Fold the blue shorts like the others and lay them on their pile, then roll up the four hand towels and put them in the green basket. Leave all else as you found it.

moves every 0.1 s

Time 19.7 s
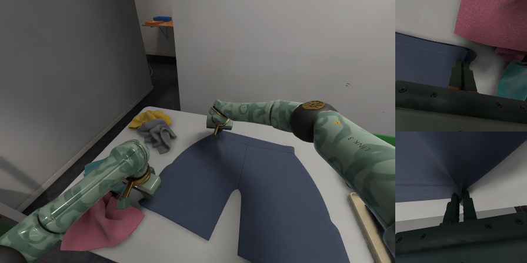C542 R529628393508586550401500516009e568555314 L462632307501600500409501541003e413592256 E485542

hold
hold
R501504500
hold
R501503500
hold
hold
hold
hold
hold
R501504500
hold
R501503500
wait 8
L501501499
R501501500 L501498499
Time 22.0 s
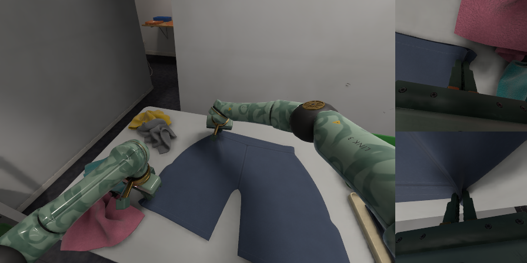C542 R529628393508586550401500516009e569555314 L462631307501600500409501541003e413592256 E485542

R502500500 L501495499
R502498500 L501492499
R502496500 L501490499
R501496500 L501490500
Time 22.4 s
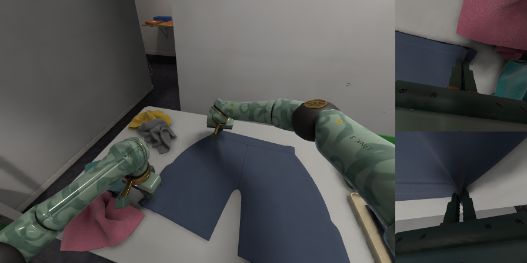C542 R530627393508587549401500515007e569554314 L463628307501600500409501541003e412590258 E485542

R501496500 L500492500
R501497500500500500495 L500494499
hold
hold
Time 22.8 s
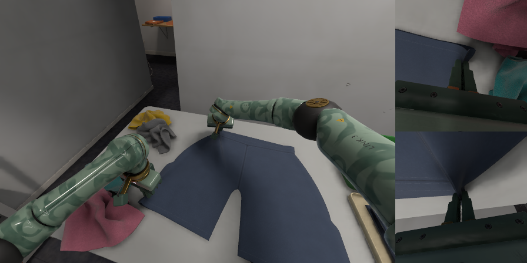C542 R530627393508587549401500515005e570554314 L463626307501600500409501541003e411588259 E485542

R500499500
hold
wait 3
R500497499 L502494499
R501495499 L504487499
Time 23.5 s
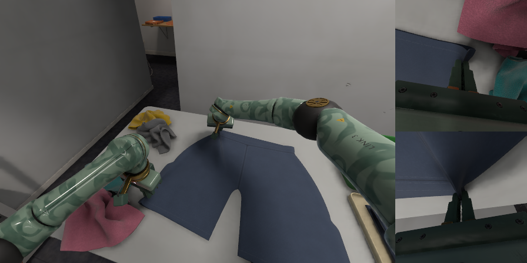C542 R530626393508587549401500515005e570553314 L463625306501600499409501541003e411587259 E485542

R501492499501500500500 L506479498
R502490499 L508474497
R502489499 L509473496e499481513
R502490499 L511473495500500500500
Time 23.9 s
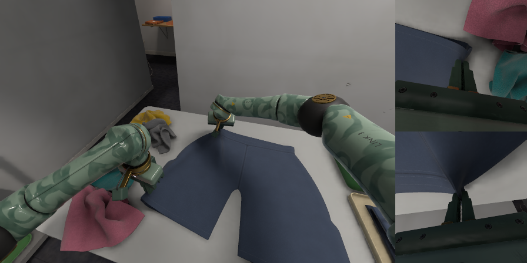C542 R531622392508586550401500516005e572551314 L466615306500600500409500541003e410580264 E485542

R502490500 L512474495
R502490500 L512475495
R502490499 L513476495500500500500
R503490499 L515476495
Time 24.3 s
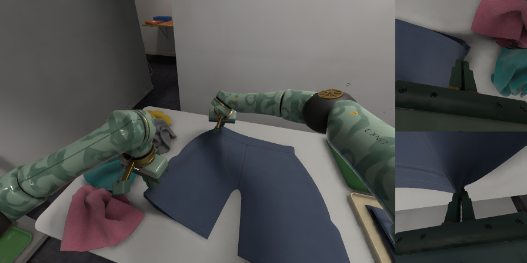C542 R531618392508586550401500515005e574548314 L472605303500600500409500541003e410570270 E485542

R503490499 L516477493e508480512
R503490499 L517477493e509481512
R504490500 L518478493e510480512
R504491500 L518479492e511480511
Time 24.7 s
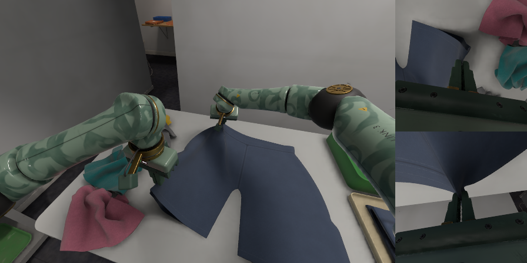C542 R533614392508586550401500515005e576545314 L479595301500600500409500540003e414561275 E485542

R503493500 L516484493
R502495499 L511489495
L505494497
hold
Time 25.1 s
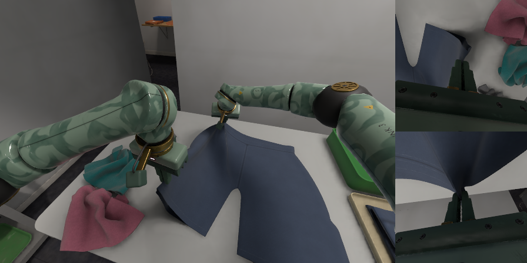C542 R534612392508586550401500515005e577544314 L484590299500600500409500540003e417556278 E485542

R500499500
hold
hold
hold
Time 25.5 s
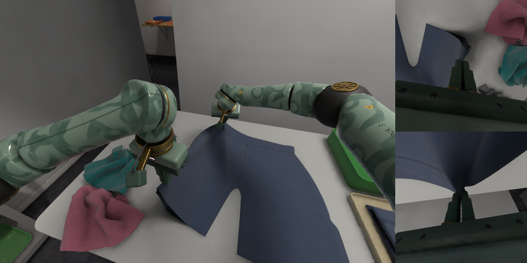C542 R534612392508586550401500515005e577544314 L484590299500600500409500541003e417556278 E485542

hold
hold
B497496500
B492489500
B486482500
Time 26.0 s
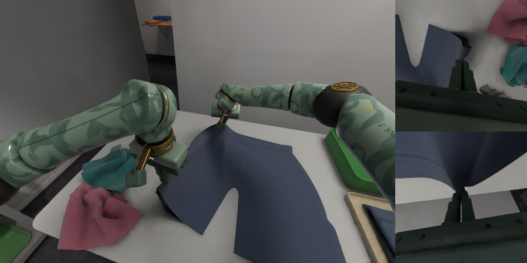C542 R534612392508586550401500515005e576544314 L484590298500600500409500541003e416556278 E485542

B481476500
B477471500
B473467500
B470463499
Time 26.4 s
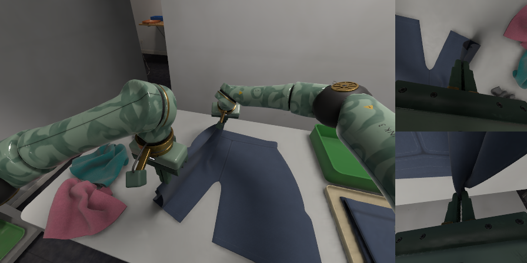C542 R534612392508586550401500515005e575544315 L484590298500600500409500541003e415556279 E485542

B469460499
B468459500
B468459500
B469461499
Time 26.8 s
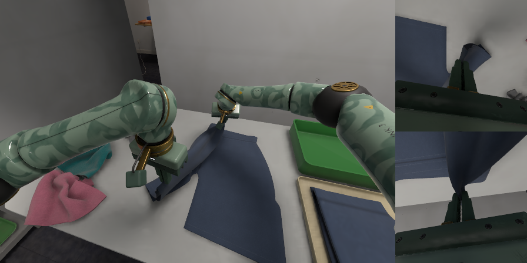C542 R534612392508586550401500515005e575544315 L484590299500600500409500541003e415556279 E485542

B471464499
B475468500
B479473500
L499500500 B484479499
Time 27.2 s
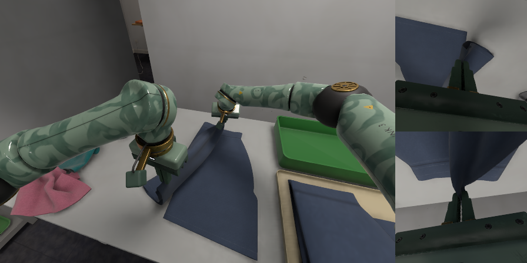C542 R534612392508586550401500515005e576544315 L483590299500600500409500541003e415556278 E485542

B489485499
B494492500
hold
hold
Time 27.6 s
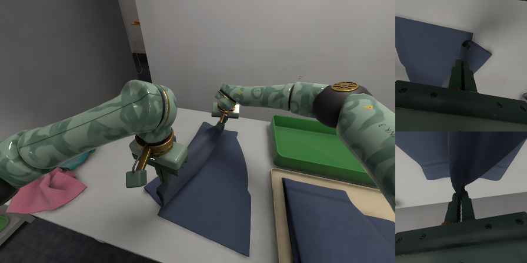C542 R534612392508586550401500515005e577544314 L484590299500600500409500541003e417556278 E485542

hold
hold
hold
hold
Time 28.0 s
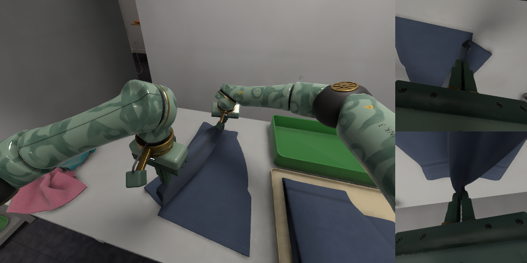C542 R534612392508586550401500515005e577544314 L484590299500600500409500541003e417556278 E485542

hold
hold
hold
L506501496
R501499500500501500500 L512502493499500500500
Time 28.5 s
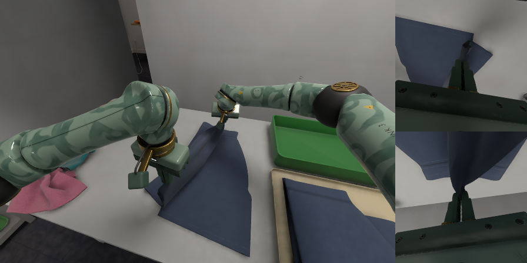C542 R534612392508586550401500515005e577544314 L485591298500600500409500541003e418556278 E485542

R502500500500502500500 L520505489498500501500
R502501499500502500500 L524507486498500501500
R502502499500502500500 L526509486498500501500
R502502500500502500500 L525510486e522508504
